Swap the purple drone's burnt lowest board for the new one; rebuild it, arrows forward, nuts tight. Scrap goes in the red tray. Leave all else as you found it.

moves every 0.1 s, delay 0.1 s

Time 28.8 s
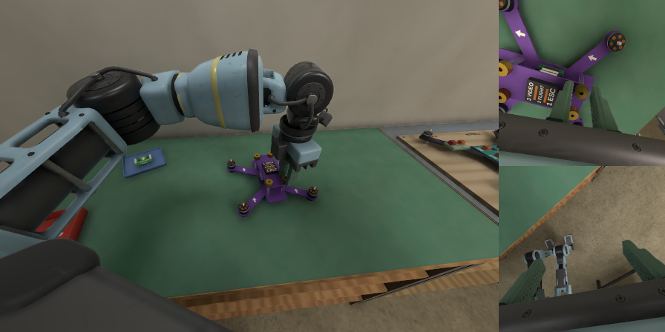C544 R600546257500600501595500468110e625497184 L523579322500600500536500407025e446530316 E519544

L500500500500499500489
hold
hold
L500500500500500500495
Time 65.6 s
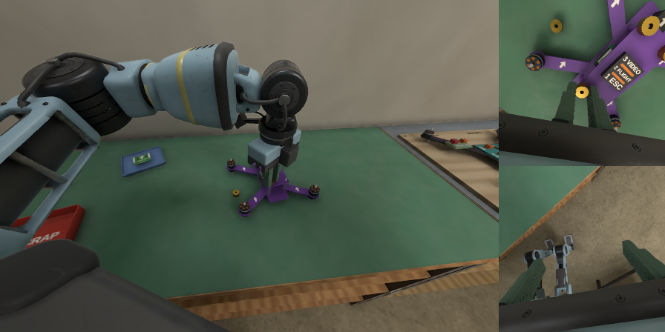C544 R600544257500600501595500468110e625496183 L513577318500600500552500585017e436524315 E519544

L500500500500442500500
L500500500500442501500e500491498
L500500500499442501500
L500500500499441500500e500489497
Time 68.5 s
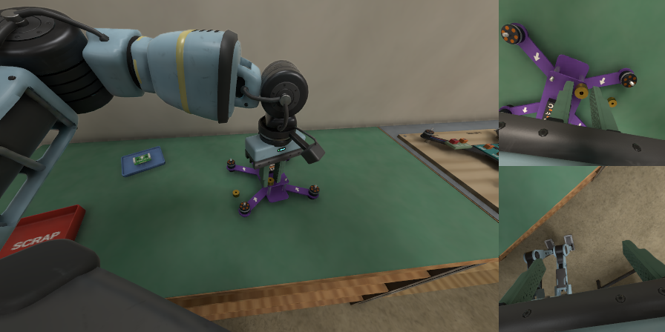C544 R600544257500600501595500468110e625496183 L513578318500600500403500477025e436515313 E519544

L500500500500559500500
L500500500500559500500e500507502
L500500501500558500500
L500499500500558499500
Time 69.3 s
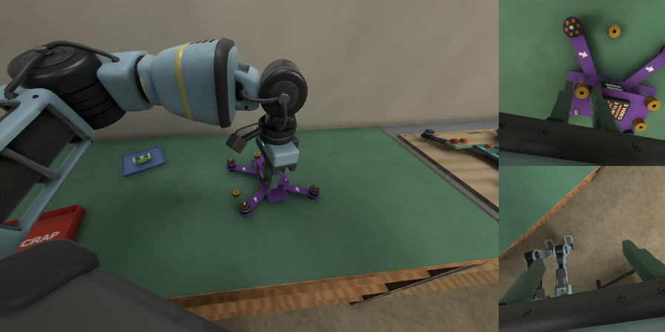C544 R600544257500600501595500468110e625496183 L513577318500600500494500600025e436523315 E519544

L500501500500558499500
L500500500500558499500e498505501
L500500500500559500500
L500500500501558500500
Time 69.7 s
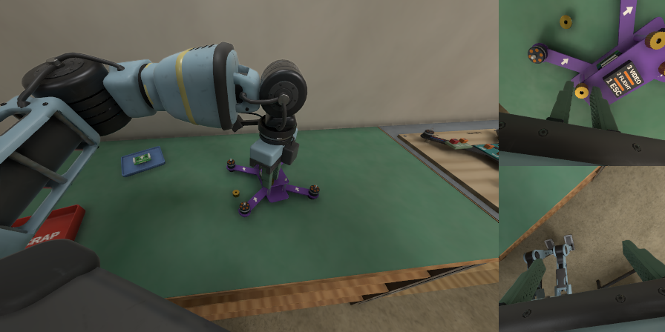C544 R600544257500600501595500468110e625496183 L513577318500600500572500569025e436526315 E519544

L500500500500558499500
L500500500500558499500e500505501
L500500500500558500500
L500500500500558500500
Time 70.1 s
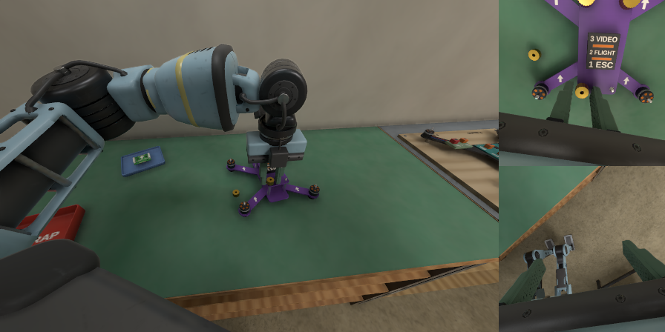C544 R600544257500600501595500468110e625496183 L513577318500600500599500490025e436529316 E519544

L500500500500558500500
L500500500500558499500e500503501
L500500500500558499500
L500500500501546500500
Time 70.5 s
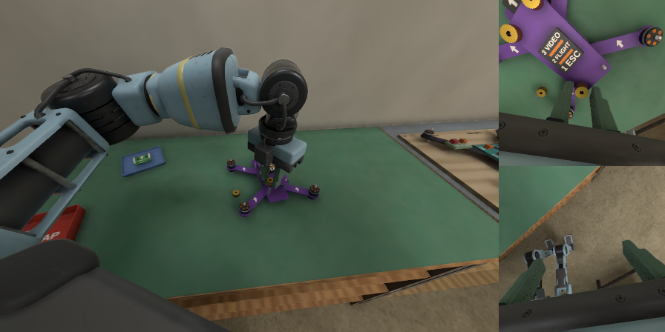C544 R600544257500600501595500468110e625496183 L513577318500600500557500418025e436531316 E519544

L500500500501523500500
L500500500500506500500
hold
hold
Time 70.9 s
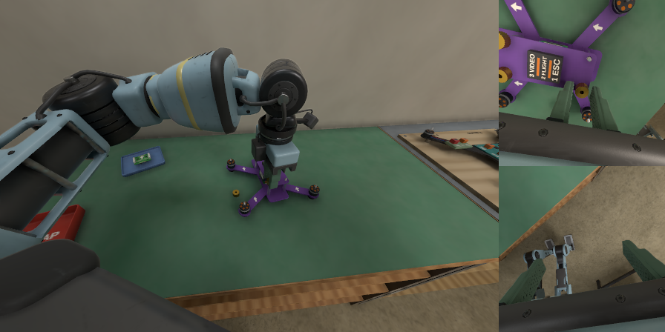C544 R600544257500600501595500468110e625496183 L513577318500600500528500404025e436532317 E519544

L500500500500499500489
hold
L500500500500500500500
hold
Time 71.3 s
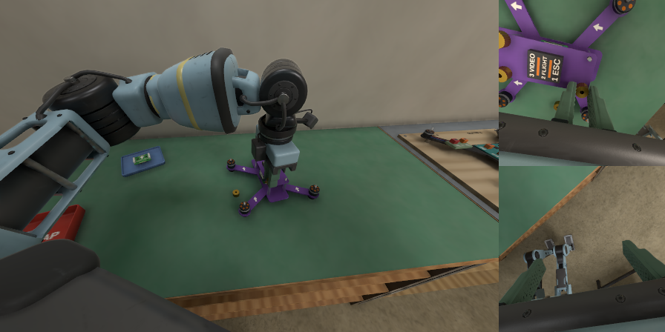C544 R600544257500600501595500468110e625496183 L513577318500600500529500404017e436532317 E519544

L500500500500487500500
L500500500500464500495
L500500500500448501500e500494500
L500500500500443501500
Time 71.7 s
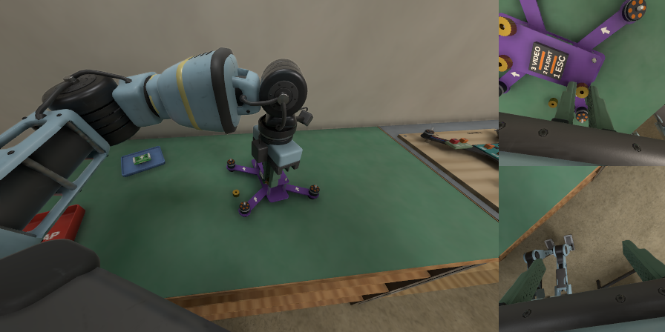C544 R600544257500600501595500468110e625496183 L513577318500600500560500420017e436531316 E519544

L500500500500442500500
L500500500500442500500e500494499
L500500500500442500500
L500500500500442501500e501493499
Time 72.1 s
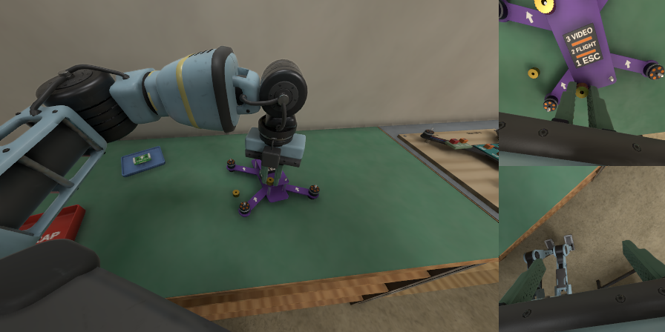C544 R600545257500600501595500468110e625496183 L513578318500600500600500493017e436528316 E519544

Re501502500 L500500500499441501500
L500500500500442500500e499491498
L499500500500442501500
L499500500500442501500
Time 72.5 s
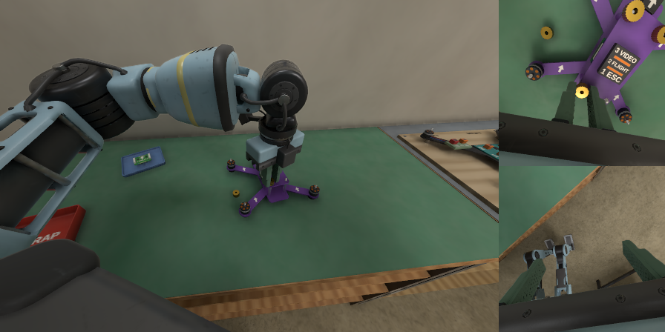C544 R600544257500600501595500468110e625496183 L513577318500600500570500572017e436525315 E519544

L500500500500442501500
L500500500500442501500e500491498
L500500500500442500500
L500500500500441500500
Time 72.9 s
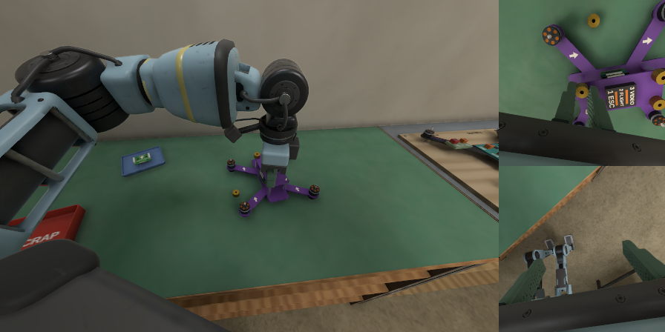C544 R600544257500600501595500468110e625496184 L513577318500600500490500600017e436522315 E519544

L500500500499441501500e501490497
L500500500499442501500
L500500500500442501500
L500501500500442500500
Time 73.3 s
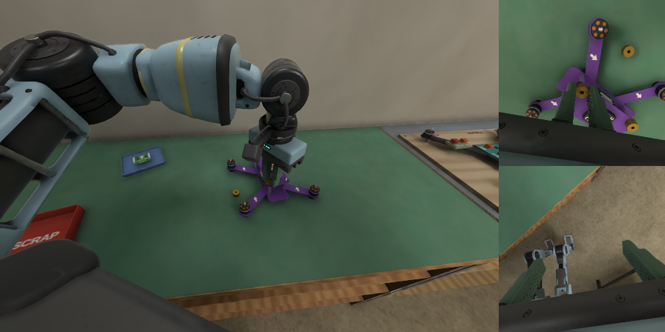C544 R600544257500600501595500468110e625496183 L513577318500600500417500556017e436518314 E519544

L500501500500442500500e501490497
L500501500500442501500
L500501500500442501500
L500501499500442501500e502487495
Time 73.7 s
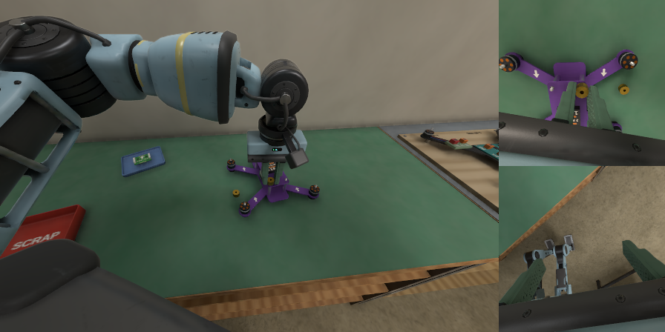C544 R600544257500600501595500468110e625496184 L513577318500600500403500474017e436514312 E519544

L500501499500442501500
L500501499499442501500
L500501500499454501500
L500501500500477500500
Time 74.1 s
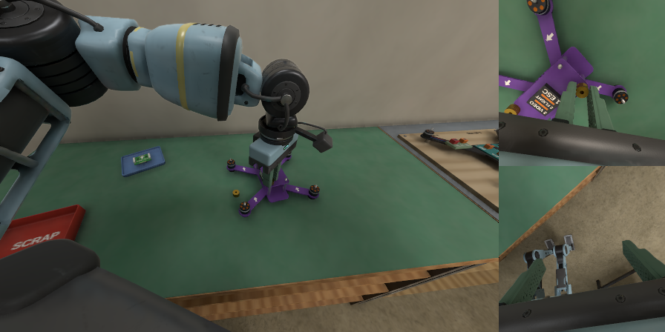C544 R600544257500600501595500468110e625496183 L513577318500600500456500410017e437509310 E519544

hold
hold
L500501500500501500510
L500501500500501500508
